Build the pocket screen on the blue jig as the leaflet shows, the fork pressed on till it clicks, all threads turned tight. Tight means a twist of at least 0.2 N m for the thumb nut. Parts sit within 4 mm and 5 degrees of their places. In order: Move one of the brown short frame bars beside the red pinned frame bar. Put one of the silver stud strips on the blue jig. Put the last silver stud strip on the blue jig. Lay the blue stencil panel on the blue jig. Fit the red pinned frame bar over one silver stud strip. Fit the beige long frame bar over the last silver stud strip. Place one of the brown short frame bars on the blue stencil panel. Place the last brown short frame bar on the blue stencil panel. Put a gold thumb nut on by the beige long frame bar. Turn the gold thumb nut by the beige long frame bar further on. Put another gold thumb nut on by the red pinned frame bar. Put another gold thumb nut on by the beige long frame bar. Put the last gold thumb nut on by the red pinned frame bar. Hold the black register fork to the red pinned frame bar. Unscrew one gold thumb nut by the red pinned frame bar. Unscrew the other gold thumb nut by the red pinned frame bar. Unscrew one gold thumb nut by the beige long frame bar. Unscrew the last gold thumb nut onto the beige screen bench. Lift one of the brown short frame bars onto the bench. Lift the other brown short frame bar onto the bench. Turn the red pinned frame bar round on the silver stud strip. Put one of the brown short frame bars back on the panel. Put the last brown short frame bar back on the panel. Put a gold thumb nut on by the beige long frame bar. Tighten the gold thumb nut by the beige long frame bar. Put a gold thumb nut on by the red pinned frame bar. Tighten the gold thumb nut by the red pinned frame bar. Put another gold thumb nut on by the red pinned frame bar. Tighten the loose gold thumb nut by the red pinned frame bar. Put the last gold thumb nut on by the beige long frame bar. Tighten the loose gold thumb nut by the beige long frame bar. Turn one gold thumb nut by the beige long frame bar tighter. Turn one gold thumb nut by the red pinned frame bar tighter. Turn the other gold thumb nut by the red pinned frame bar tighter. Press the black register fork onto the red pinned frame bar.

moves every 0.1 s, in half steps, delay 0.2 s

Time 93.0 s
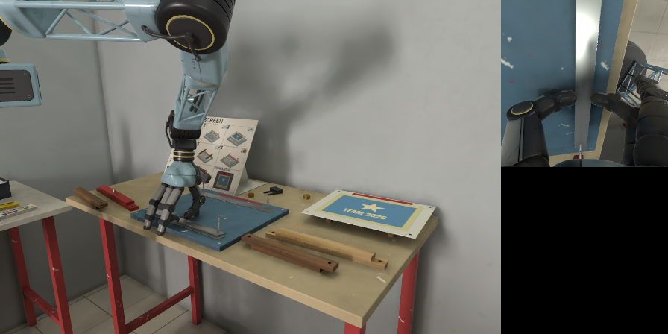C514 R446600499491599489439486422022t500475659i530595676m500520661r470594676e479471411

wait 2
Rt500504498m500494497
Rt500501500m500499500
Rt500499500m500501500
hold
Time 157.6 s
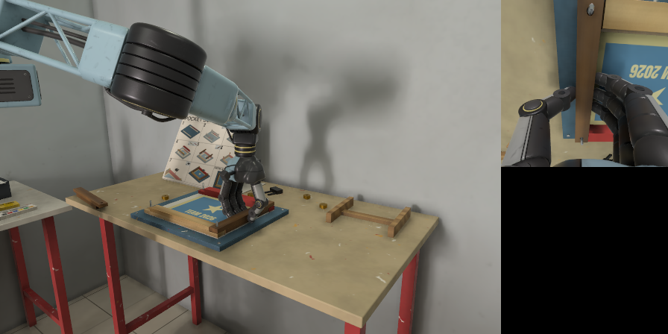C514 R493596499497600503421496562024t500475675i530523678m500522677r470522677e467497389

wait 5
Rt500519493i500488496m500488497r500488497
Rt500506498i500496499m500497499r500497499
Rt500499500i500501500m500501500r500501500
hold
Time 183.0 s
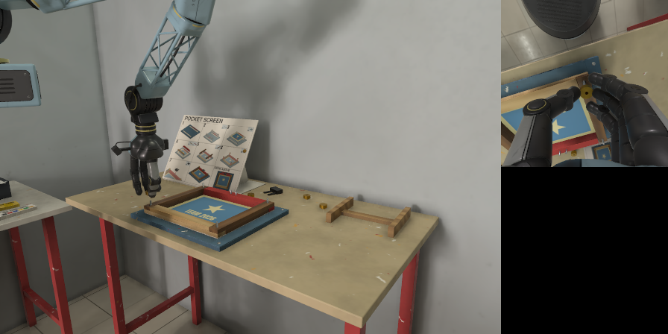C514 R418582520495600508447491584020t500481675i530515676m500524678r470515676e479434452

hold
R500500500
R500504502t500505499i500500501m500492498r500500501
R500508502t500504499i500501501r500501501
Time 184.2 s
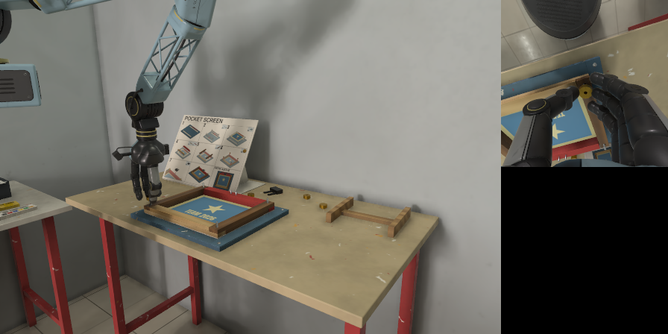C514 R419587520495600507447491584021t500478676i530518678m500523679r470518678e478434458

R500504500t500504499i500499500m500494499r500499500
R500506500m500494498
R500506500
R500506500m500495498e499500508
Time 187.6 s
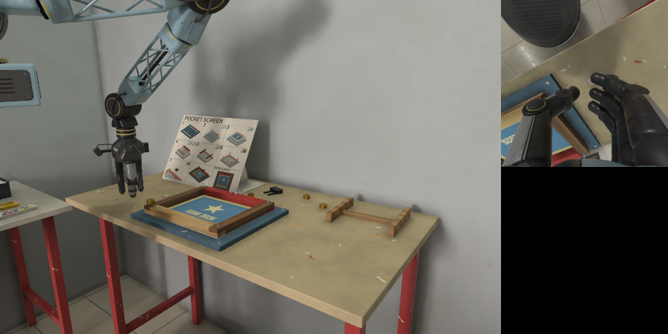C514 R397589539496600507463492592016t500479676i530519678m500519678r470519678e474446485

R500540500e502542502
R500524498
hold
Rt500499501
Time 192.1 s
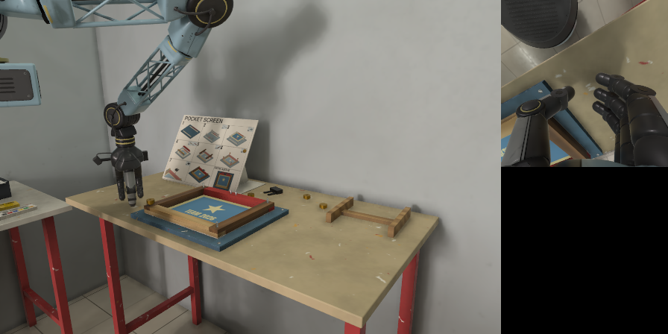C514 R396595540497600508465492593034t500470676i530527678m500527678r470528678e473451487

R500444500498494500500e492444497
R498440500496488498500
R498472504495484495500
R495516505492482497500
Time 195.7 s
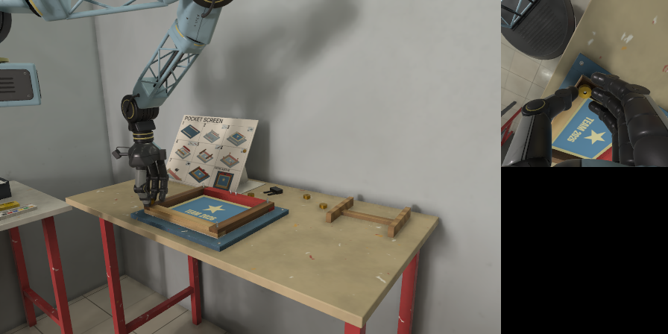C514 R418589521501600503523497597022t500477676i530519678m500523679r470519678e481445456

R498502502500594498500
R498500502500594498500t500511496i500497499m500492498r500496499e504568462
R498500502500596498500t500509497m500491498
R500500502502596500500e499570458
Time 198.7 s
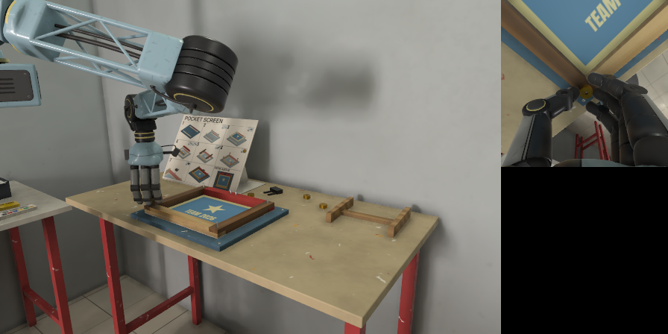C514 R418589522500600498508498400023t500480675i530515676m500525679r470515676e477498427

Rt500491500i500509501m500507499r500509501
Rt500491500i500510501m500505499r500510501
Ri500508502m500502500r500508502
Rt500497500i500505501m500498500
Ri500503501m500497500r500503501
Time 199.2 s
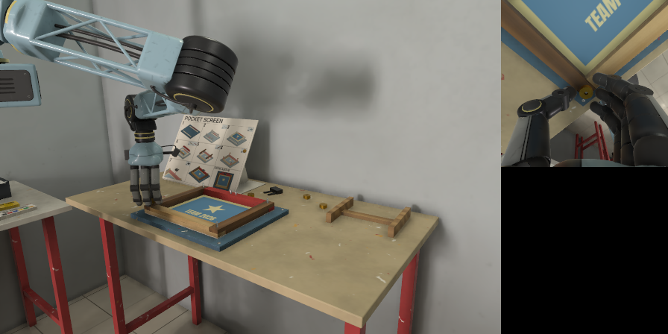C514 R418589522500600498508498400035t500472675i530523677m500531678r470524677e477498427

hold
hold
R502480500
R512464503500498498500
R545460511509498493500e505468476
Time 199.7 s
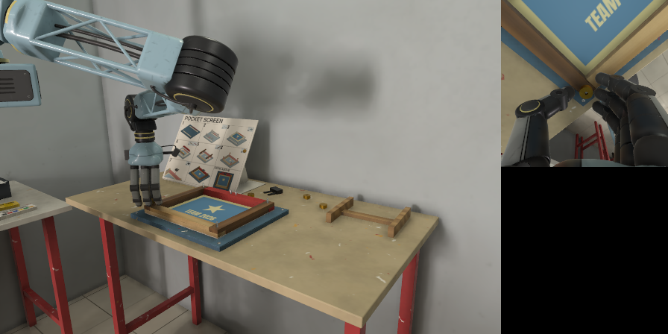C514 R418589522500600498508498400035t500470675i530527678m500528678r470527678e477498427

R580470519518500486500e500472452
R608484525529500475500e492482429
R618494528538500464500e485494420
R621502530539500460500e483504423
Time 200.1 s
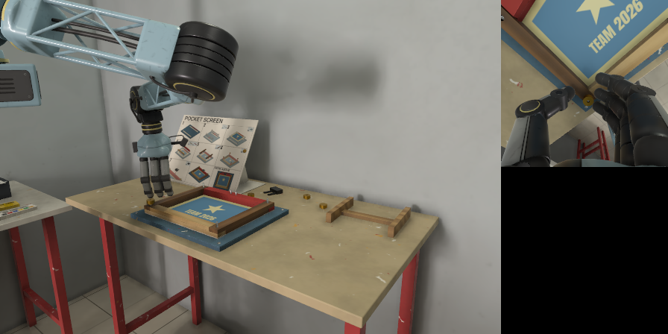C514 R429582525507600505508505400034t500470675i530527678m500528678r470527678e478493422

R621502530532500464500e483510438
R625500533521500472500e492496465
R625500533510500483500e499486490
R627500535503502488500e507478507
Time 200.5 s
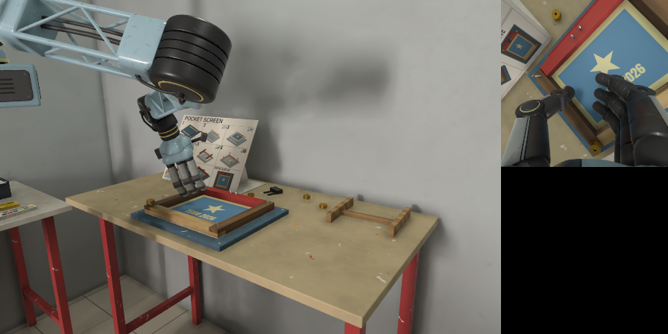C514 R454582532530591528512525404034t500470675i530527678m500528678r470527678e475492409

R627500535501502490500e510476517
R627500535499498490500e511474523
R625500535495490489500e513470530
R613500531486470484500e517448540
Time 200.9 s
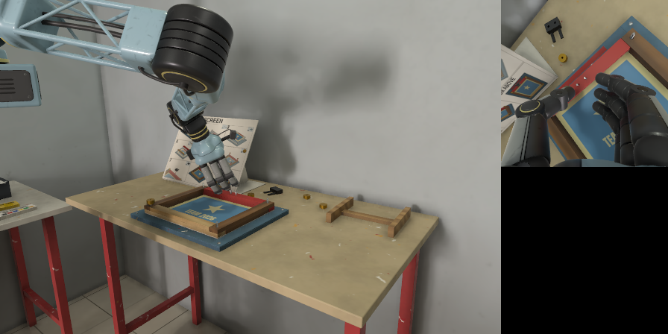C514 R480582539537588529514526404034t500470675i530527678m500528678r470527678e477488409

R599498528478450477500
R586498522473440475500
R576498521471438474500
R568498520468436478500
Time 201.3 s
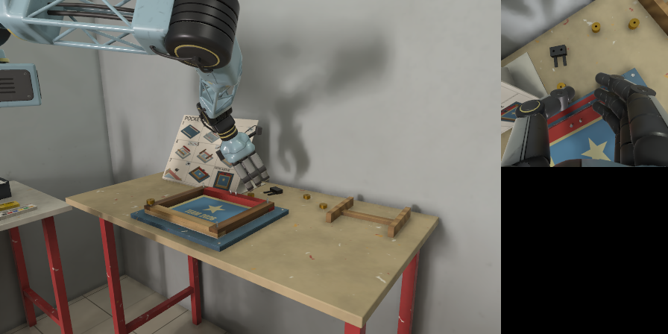C514 R502582545541587529539512409034t500470675i530527678m500528678r470527678e480478417

R562498517468438482500e506420565
R557496515467442488500e502428567
R551498514466446494500e500438572
R549496514470452500500e495430580
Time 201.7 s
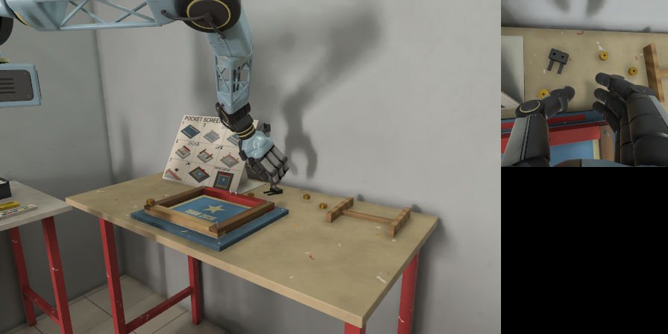C514 R515582549541587528574486434034t500470675i530527678m500528678r470527678e482460431

R541498513473458503500e493444578
R539494511475460505500e493466558
R535496510475462505500
R535498508477464507500
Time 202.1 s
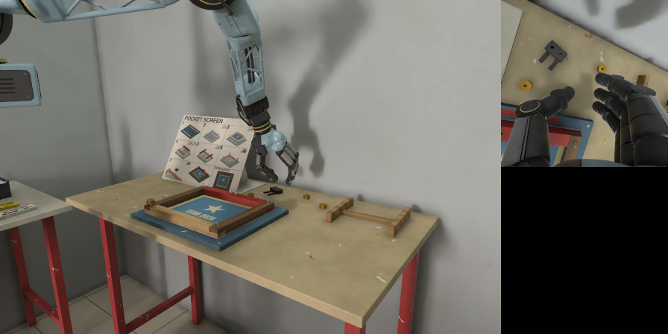C514 R524582551533592522591475466034t500470675i530527678m500528678r470527678e482448445

R531500510479464510500
R533498510481464510500
R537500512480462512500e504564515
R541502513480460514500e504580519
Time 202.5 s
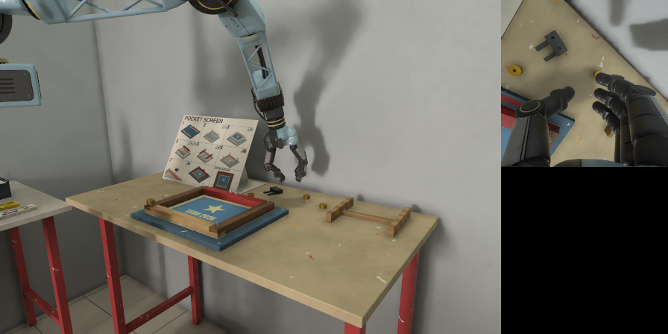C514 R531581553523596515597477494034t500470675i530527678m500528678r470527678e481449453

R543506511482458514500
R545510513484456514500
R543518515484456514500e488596555
R537536512486458514500e481600562
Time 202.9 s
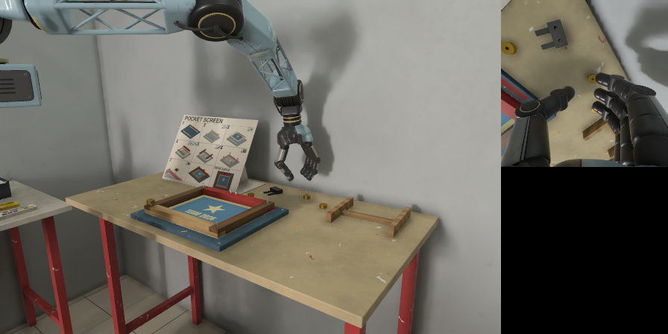C514 R539582555511599507596488524034t500470675i530527678m500528678r470527678e482462457

R530552505491460511500
R518552504493470505500
R506548503
R502532502498496498500
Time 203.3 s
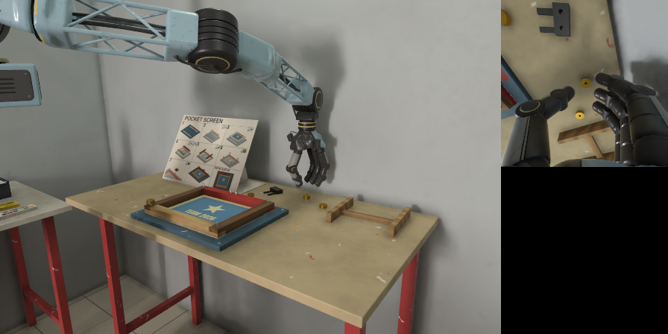C514 R546589557499600501586500551034t500470675i530527678m500528678r470527678e479480470

R502514500
hold
hold
R500502498
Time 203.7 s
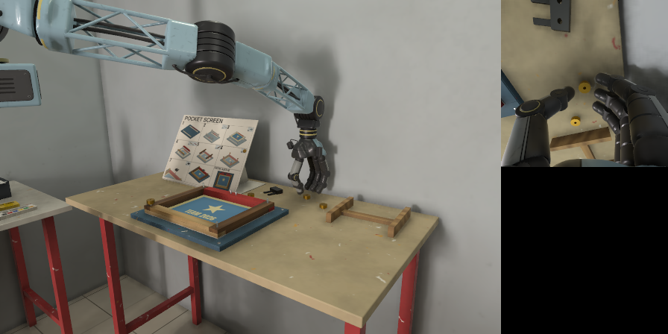C514 R547595558500600500584500554034t500470675i530527678m500528678r470527678e476485475

R502506498
R502510498
R500512500
R500512500
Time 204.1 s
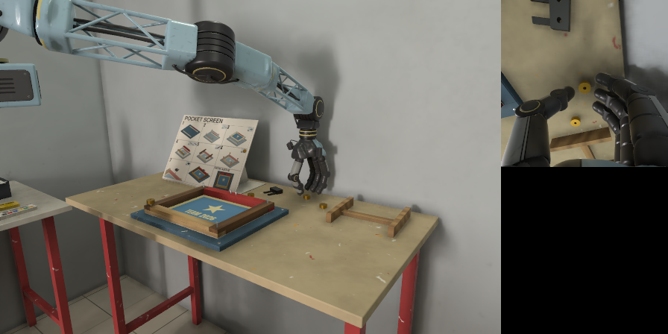C514 R547596557500600500584500554034t500470675i530527678m500528678r470527678e476486475

R500512498
R500512500
R500512500
R500510500
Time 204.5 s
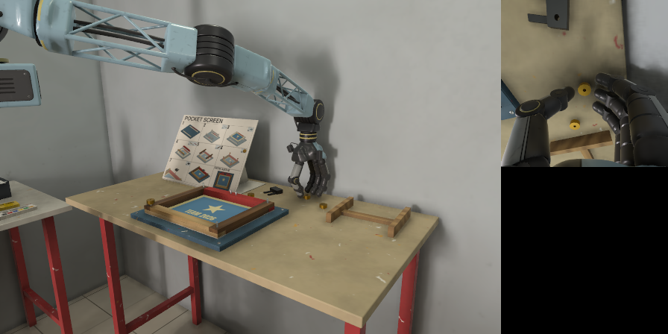C514 R547598557500600500584500554034t500470675i530527678m500528678r470527678e476487476

R500508500
R498508500
R498508500
R500500500
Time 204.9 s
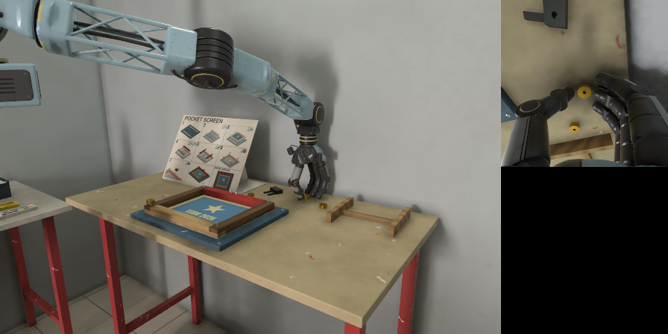C514 R547600557500600500584500554034t500470675i530527678m500528678r470527678e475489477

hold
hold
R498500500
hold
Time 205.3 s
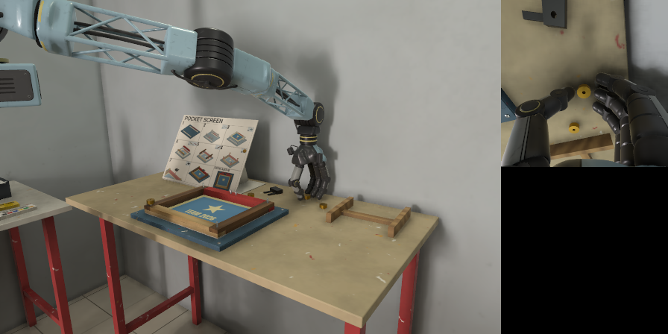C514 R547600557500600500584500554034t500470675i530527678m500528678r470527678e475489477

hold
Rt500501500i500498500m500498500r500498500
Rt500505500i500496500m500495500r500496500
Rt500508500r500496500
Rt500504500i500496500m500495500r500496500
Rt500504500i500496500m500495500r500496500
Rt500504500i500496500r500496500
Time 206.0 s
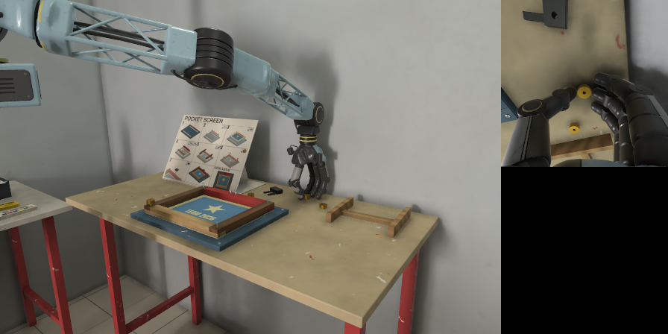C514 R547600557500600500584500554025t500475675i530524678m500524678r470524678e475489477

Rt500499500i500501500m500499500r500501500
Rt500503499i500499500m500498499r500499500
Rt500507497i500498499m500496498r500498499
Rt500511496i500495498m500494498r500495498
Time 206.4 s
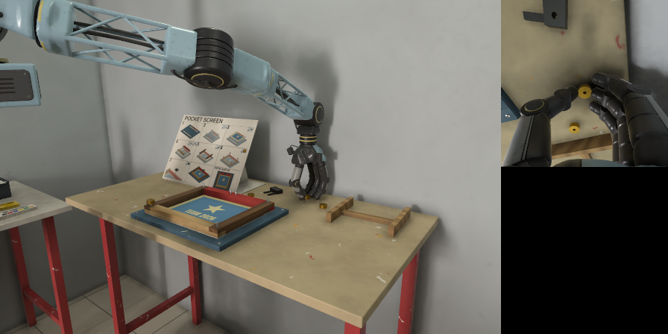C514 R547600557500600500584500554023t500476676i530521678m500522678r470521678e475489477

Rt500509497
Rm500492498r500497499
Rt500507498i500498500
hold
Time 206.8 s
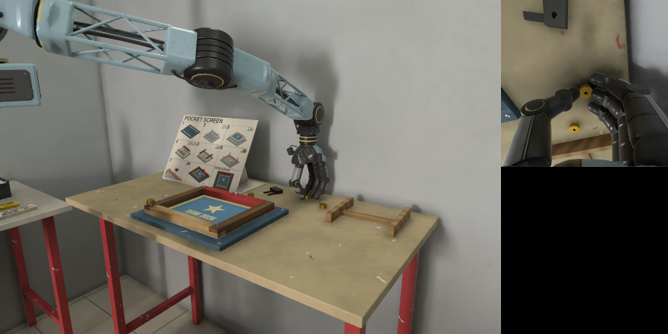C514 R547600557500600500584500554020t500480674i530518676m500523678r470517676e475489477

Rr500499500
Rm500490497
R500486500
R498468500
R495440493502498500500
R486420484502494500500
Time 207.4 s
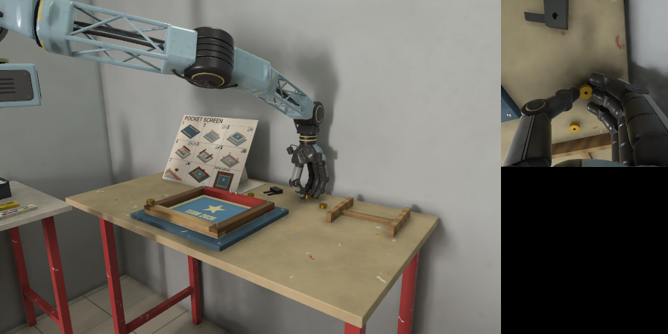C514 R547599558500600500584500554020t500480674i530516676m500523678r470516676e475489477

R472422466502488500500
R455442452502482500500
R441464441504476500500
R430480429504470498500
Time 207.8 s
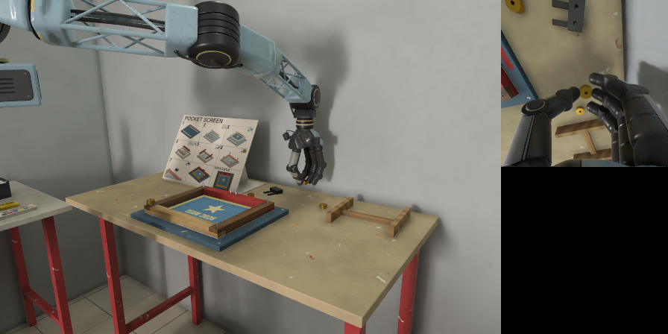C514 R543585553501600501581498559020t500480674i530516676m500523678r470516676e480477466

R423492420504466498500
R415498416504462498500
R415500416504462498500
R419500418504468498500
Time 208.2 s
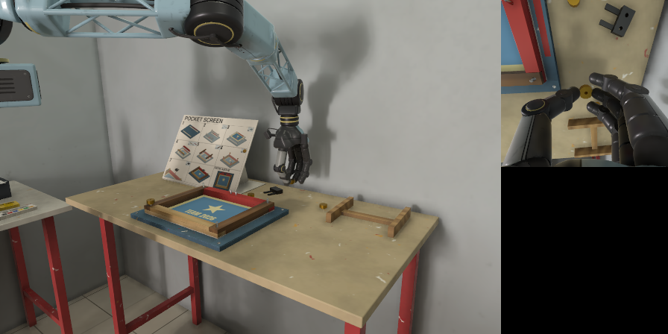C514 R529581539503600504566495575020t500480674i530516676m500523678r470516676e483466442

R428500427504474500500e488482410
R446502447502482500500e490492434
R466506466500490502500e493494461
R482504484500496502500e497496488
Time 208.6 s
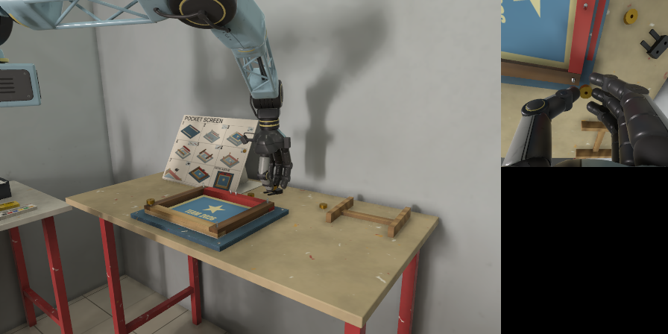C514 R513581524505600508548491587020t500480674i530516676m500523678r470516676e481460421

Re499500494
hold
hold
hold
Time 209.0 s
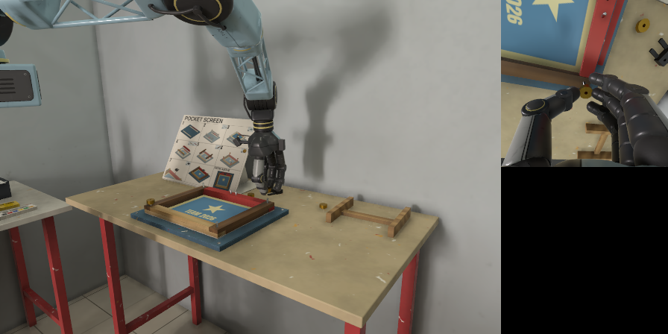C514 R510582520504600508546491588020t500480674i530516676m500523678r470516676e480459416

R500504502
R500508502
R502512500
R502512500
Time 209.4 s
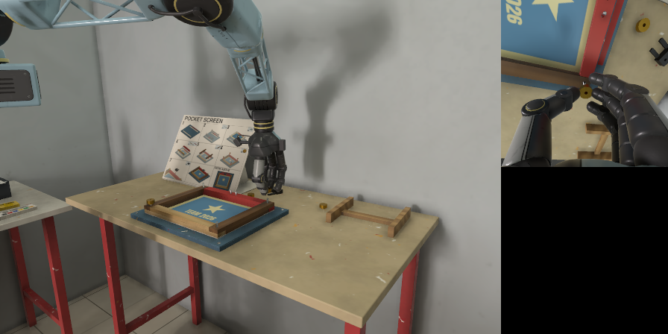C514 R510582521504600508546491588020t500480674i530516676m500523678r470516676e480459416

R500510500
R498510500
R500510500
R500508500
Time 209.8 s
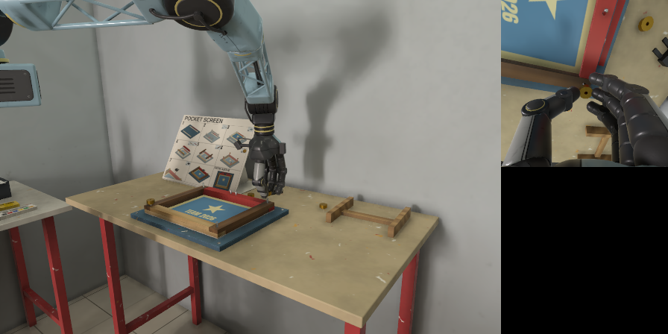C514 R510585521504600508546491588020t500480674i530516676m500523678r470516676e480461417

R500506500
R500504500
R500504500i500499500m500489496r500499500
R500504500
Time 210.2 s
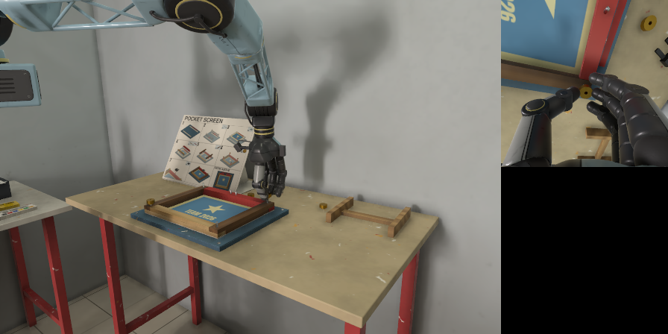C514 R510586521504600508546491588020t500480674i530516676m500523678r470516676e481462417

R500506500
R500506500
R500508500
R498510500
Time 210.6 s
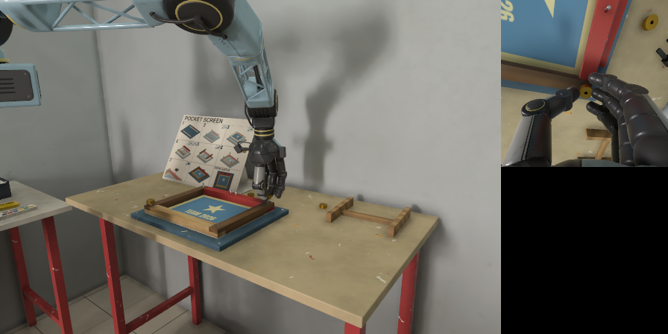C514 R510587521504600508546491588019t500480674i530515676m500523678r470515676e481463417

R498510500
R500508500
R500508500
R500500500
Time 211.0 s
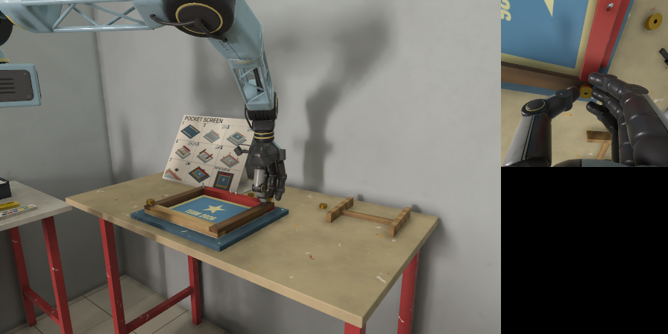C514 R510589521504600508546491588020t500480674i530515676m500523678r470515676e481464418

hold
hold
hold
hold
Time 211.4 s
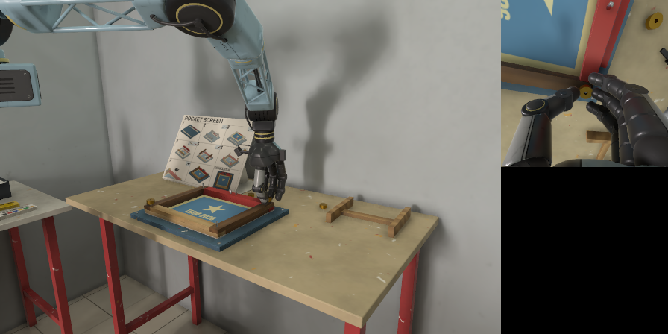C514 R510589521504600508546491588019t500480674i530515676m500523678r470515676e481464418

hold
R498498502494518503500
R498498502489540507500m500488496
R498500504491562505500r500499500
R498500502496576502500
R498498500498582500500t500507498e501498508
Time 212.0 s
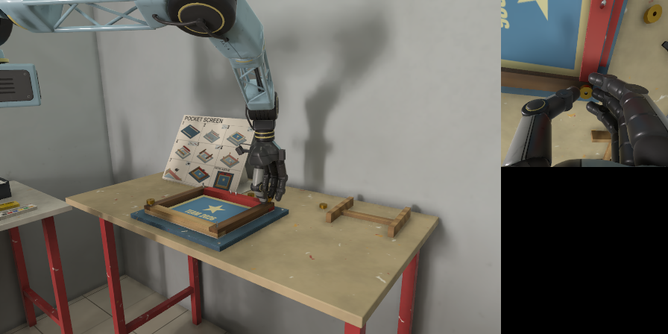C514 R510589521502600504557495582019t500480674i530515676m500523678r470515676e481463421

R498500500500584500500i500499500
R498500500500584500500
R498498500500584500500m500487497e501502506
R500498502500586500500t500507498
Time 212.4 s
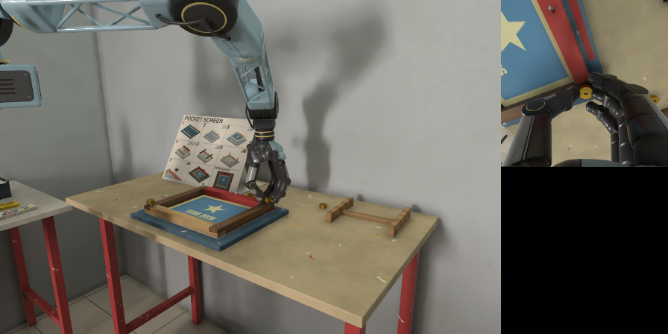C514 R510589521502600501592497540019t500480675i530515676m500523678r470514676e482463423

R500500500500586500500
R500500500500586500500t500508498i500499500m500487496r500499500
R500500500500588500500e501504506
R500500500500588498500m500487496
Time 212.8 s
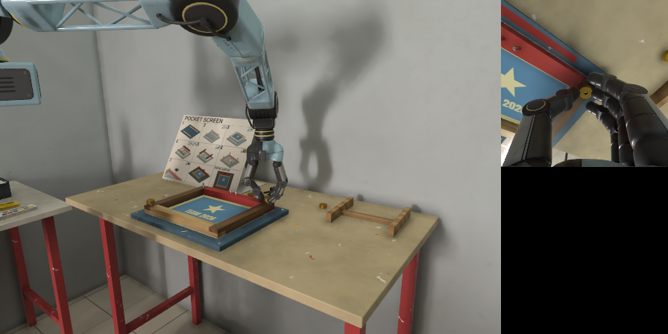C514 R510589521502600500598498481019t500480675i530514676m500522678r470514676e482462425

R500498500498588498500t500509497
R500500500498590500500
R502500500500592500500t500508497e500508500
R502500498500590500500t500507498i500501500m500488496r500501500
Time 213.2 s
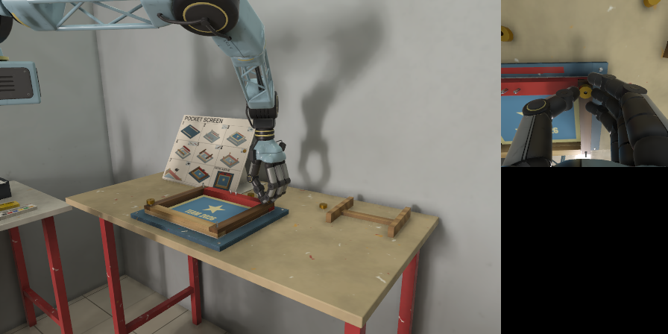C514 R510589522502600498569497428019t500480676i530513676m500522678r470513676e482462426

R500498498500590500500t500506498
R502498498500590498500
R502500500500586498500m500490497r500501501
R500498498500558500500
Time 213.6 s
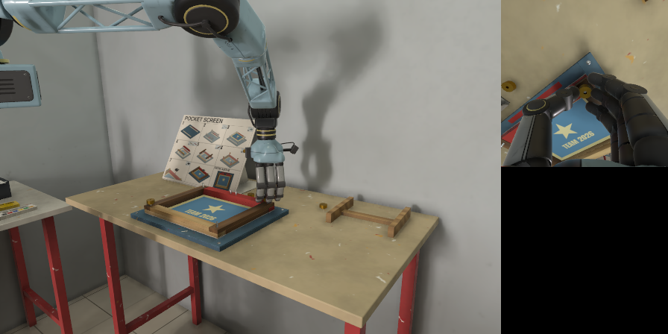C514 R510589522500600498512498401019t500479676i530514676m500521678r470514676e482463426

R500500498500526500500
hold
hold
Rt500506498m500492497
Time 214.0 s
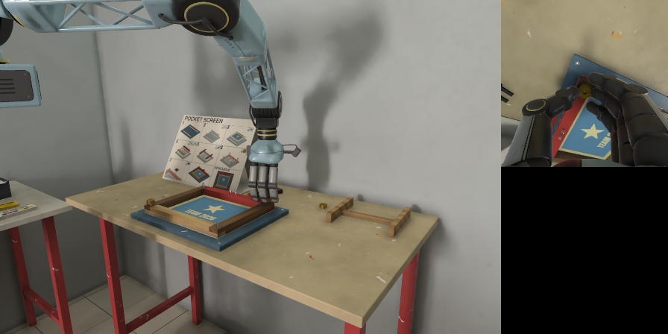C514 R510589522499600498470498405019t500479676i530514676m500521678r470515677e482462427

Rt500502499m500497499
Rt500499500m500501500
Ri500501500r500501500
Rt500499500i500502500m500501500r500502500
Rm500501500
Rt500498500i500503500m500503500r500504500
Rt500494500i500508501m500506500r500508501
Rt500492500i500510502r500509501
